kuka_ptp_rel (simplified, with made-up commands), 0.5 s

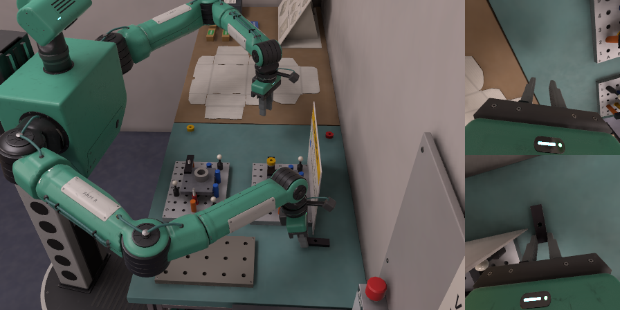R joints 80 24 -84 73 -108 78 -138, 754 -126 876, 24 3 -97, 13 -99 0, 21. L joints 99 57 -97 107 95 -89 30, 564 306 975, 0 0 -100, -34 -94 0, 29. Torso joints 595. Camera 790 -939 1886, -20 72 -66, 97 24 -3

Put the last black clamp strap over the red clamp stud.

R: PTP_REL {A1 2.67, A2 7.21, A3 0.89, A4 17.11, A5 -1.00, A6 9.64, A7 27.29}
R: GRIP(0.5)
